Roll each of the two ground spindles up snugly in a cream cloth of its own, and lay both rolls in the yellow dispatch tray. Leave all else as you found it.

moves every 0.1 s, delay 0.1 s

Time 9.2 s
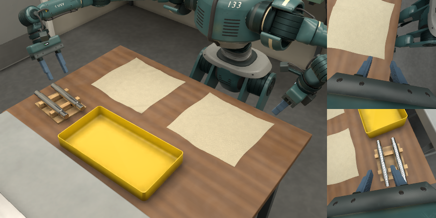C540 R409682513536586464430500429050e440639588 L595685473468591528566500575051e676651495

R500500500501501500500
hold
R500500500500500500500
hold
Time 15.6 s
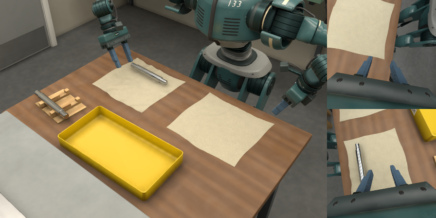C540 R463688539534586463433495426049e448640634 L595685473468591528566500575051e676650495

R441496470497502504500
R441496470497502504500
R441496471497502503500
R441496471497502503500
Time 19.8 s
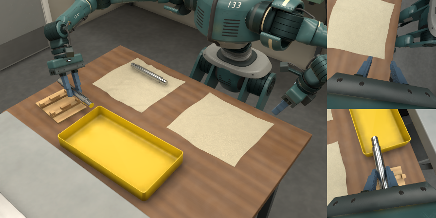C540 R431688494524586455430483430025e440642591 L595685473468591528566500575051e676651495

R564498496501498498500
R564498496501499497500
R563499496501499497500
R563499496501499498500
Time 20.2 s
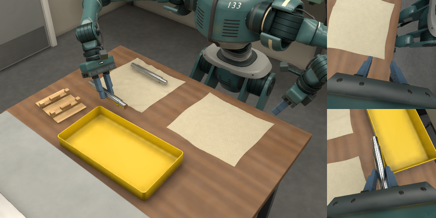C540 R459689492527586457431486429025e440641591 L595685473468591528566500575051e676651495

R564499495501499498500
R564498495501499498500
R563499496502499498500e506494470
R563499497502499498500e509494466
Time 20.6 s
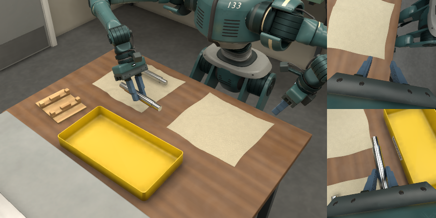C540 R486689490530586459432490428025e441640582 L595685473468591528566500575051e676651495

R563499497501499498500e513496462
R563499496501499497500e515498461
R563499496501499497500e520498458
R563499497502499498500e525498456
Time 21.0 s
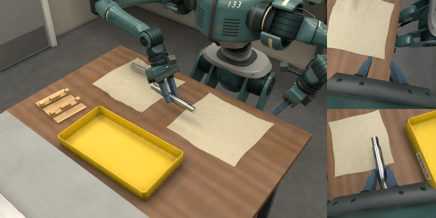C540 R517690488533587462432494427025e449638561 L595685473468591528566500575051e676650495

R563499497502499498500e529498456
R562499496501499498500e531499459
R560501496501499498500e536501460
R554510497501499498500e535507466
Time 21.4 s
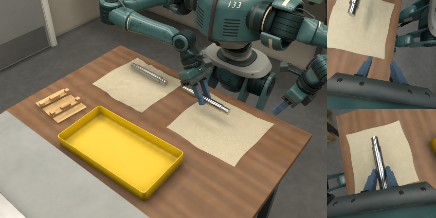C540 R541690487535587465433497426025e459637547 L595685473468591528566500575051e676651495

R545518498501499498500e531511474
R527522499
R510520499
R501511500
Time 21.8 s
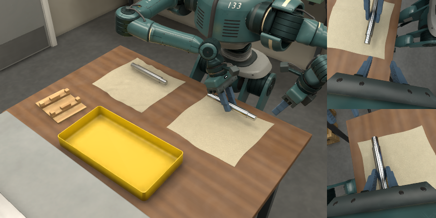C540 R561698486537587467434500425025e472641535 L595685473468591528566500575051e676651495

R499503501
hold
hold
R499505503
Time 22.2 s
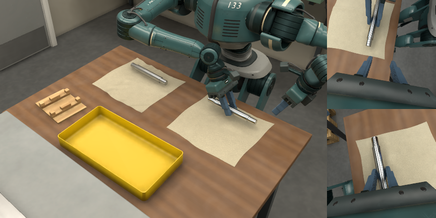C540 R561701486537587467434500425025e473644534 L595685473468591528566500575051e676651495

R499512506
R500514506
R501512504500500500517
R501506501
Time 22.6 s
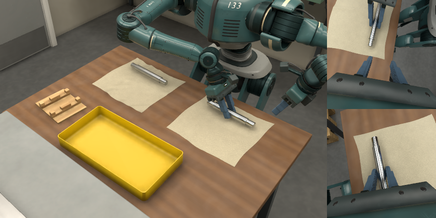C540 R561706488537587467434500425025e472646535 L595685473468591528566500575051e676651495

hold
R499504501
hold
hold
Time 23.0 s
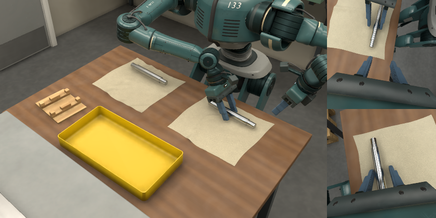C540 R561706488538586466434500425041e472647535 L595685473468591528566500575051e676651495

R500504502
R499501503 L499501500500500500494
R498489504 L497506503
R495477508501500500490 L495512507500500500484
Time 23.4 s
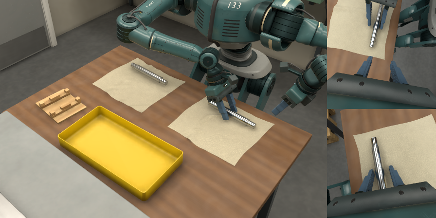C540 R561706488538587467434500425042e472647535 L595686473468591528566500575047e676651495

R487473524502500502491 L492517510
R480480541503500504482e478478517 L491521511500500500490e500497500
R477493551503500504500e476485521 L490522512e500498499
R477506551504500504492e478495522 L490521511500500500496e500497497
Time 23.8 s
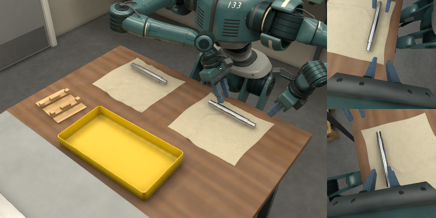C540 R555696501535588469434499425025e466640539 L591694477468590528566500575026e676650495

R483514537e484503516 L493516508
R490515522502500501500 L496510505
R496510510 L498505503
hold
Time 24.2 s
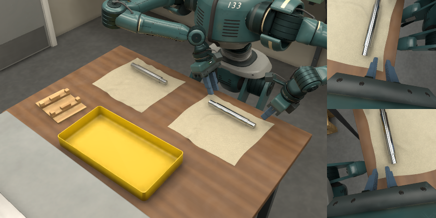C540 R549701515532590472434500425022e459640547 L589700480468590528566500575022e676650494

hold
R500502500 L500501499
R501510500 L499509496
R502518501 L499517495
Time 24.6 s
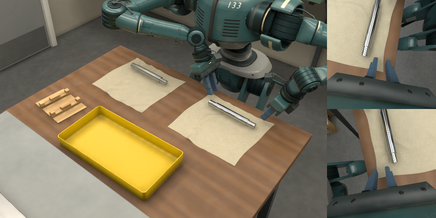C540 R549702515532590472434500425022e458640547 L588701480468591528566500575022e676649494

R502518500 L500518496
R501514500500500500493 L500514498500499500493
R498510499 L499508498
R497510498501500501491 L498505497500500500490
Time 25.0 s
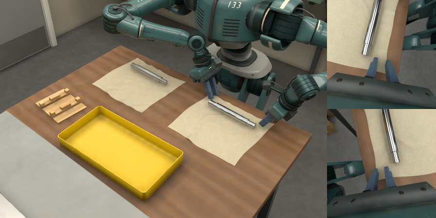C540 R549707515532590471434499425015e459644547 L588707479468590528565500576016e675648491

R496510498 L497505496500500500493
R497510498502500501495 L497505495500500500494
R496510497502500501495 L497505495
R496510497 L497505495499500499495
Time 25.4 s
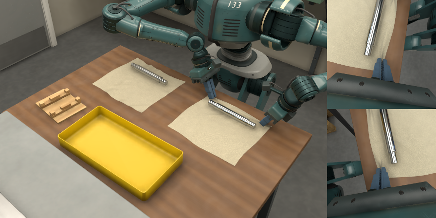C540 R548707514532590471434499425002e459644547 L587707478467590528566500575004e674647490

hold
L499505498500499500500
hold
hold
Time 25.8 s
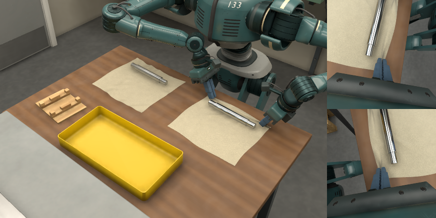C540 R548707514533590471435500424002e458644547 L587707477467590528566500575002e673647489

hold
R496501497504501499500 L499496497503500497500
R494492496507501496500 L498487496507500494500
R494484494509500493500 L496482494509500491500
R493480493510500492500 L494481492510500490500
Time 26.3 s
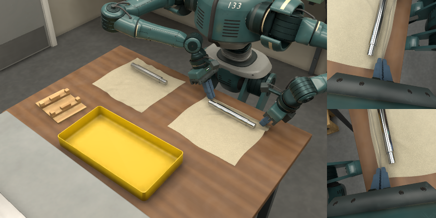C540 R547705513535590476434506425002e457643549 L586704476471590532565494575002e672646485

R491483490510500491500 L492485488511500491500
R488487488511500490500e492501511 L490489486511500491500
R486492487510500491500 L489492485510500491500
R485496486509500492500 L488496484508501492500
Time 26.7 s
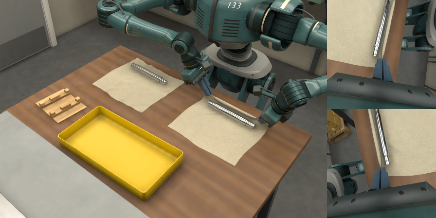C540 R543698509547587490436526427002e453642553 L583698472483587547563473573002e662640472

R485500485508500493500 L487500483507501493500
R485503485508500494500 L487503483506500494500e470489479
R485506486507500495500 L488507483506500494500
R486510487506500495500 L489509484505500495500
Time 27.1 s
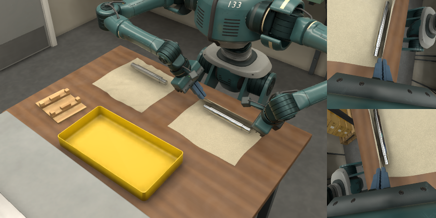C540 R537697502557582500440542432002e453647555 L577697465493582557560458568002e648634461

R489514490505500497500 L493514489504500496500
R493517495 L497517493
R499517501 L502516499500500499500
R502513505500500501507 L505512503499500499510
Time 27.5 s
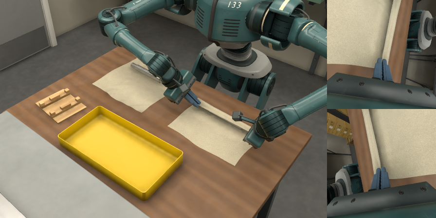C540 R533702497562578506443550435002e454652554 L573702460497578562557450565002e639634455

R501506504 L504505502499500500507
R498500500501500501512 L501500499500500500514
R497498498 L498497497
R497498497 L498496497
